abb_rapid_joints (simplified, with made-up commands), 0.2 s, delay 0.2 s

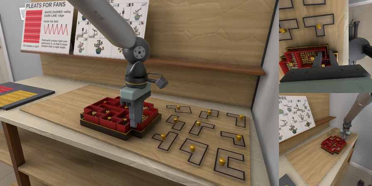R joints 22 40 -21 98 19 45 44, 473 -329 63, 1 -1 -100, -100 9 -1, 24. Torso joints 458. Base. Camera -8 -549 346, 86 38 -33, 41 -91 1
MoveAbsJ [22.2,40.3,-20.6,98.0,18.9,44.6,43.6], v10, fine, tool0;
g_MoveTo 24.1;
Set_torso [457.8];
Set_base [0.0,0.0,0.0];

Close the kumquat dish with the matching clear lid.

MoveAbsJ [21.0,36.4,-22.2,96.8,17.1,49.7,44.9], v150, fine, tool0;
